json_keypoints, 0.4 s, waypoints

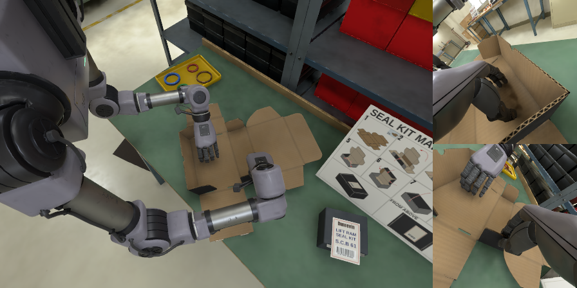R 443 -138 70, 7 -1 -100, 15 99 0, 0, tips 15 39 123, 21 51 125, 5 52 126, -11 48 122, -28 49 110. L 299 37 17, 0 0 -100, 12 99 0, 63, tips 14 -9 124, 24 -88 125, 5 -88 125, -14 -87 122, -37 -88 109. Base. Camera 275 -452 841, 8 52 -85, 96 -26 -6
{"right": {"points": [433.8, -136.8, 189.6, 441.1, -148.0, 70.0, 444.0, -128.3, 70.0], "thumb": [15.2, 39.2, 123.4], "index": [20.7, 50.6, 124.9], "middle": [5.0, 52.3, 125.7], "ring": [-10.8, 47.5, 121.7], "little": [-28.4, 48.5, 109.7]}, "left": {"points": [299.3, 36.4, 136.9, 303.9, 78.2, 17.1, 294.2, -4.7, 16.8], "thumb": [14.1, -9.1, 124.4], "index": [24.2, -87.5, 125.2], "middle": [5.0, -87.6, 124.5], "ring": [-14.4, -87.2, 121.9], "little": [-36.6, -87.6, 109.5]}, "base": [0.0, 0.0, 0.000]}

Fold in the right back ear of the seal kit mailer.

{"right": {"points": [371.5, -134.3, 196.4, 394.2, -147.1, 78.8, 396.3, -127.2, 78.8], "thumb": [19.7, 72.8, 105.1], "index": [18.7, 30.8, 114.5], "middle": [5.0, 38.3, 117.7], "ring": [-10.7, 47.3, 122.1], "little": [-28.2, 48.5, 109.7]}, "left": {"points": [298.2, 38.1, 122.9, 302.8, 81.5, 3.6, 293.6, -1.5, 2.3], "thumb": [15.0, -7.9, 124.6], "index": [24.2, -86.4, 125.3], "middle": [5.0, -86.2, 125.4], "ring": [-14.7, -86.7, 121.9], "little": [-36.4, -87.6, 109.5]}, "base": [-0.1, 0.0, 0.000]}
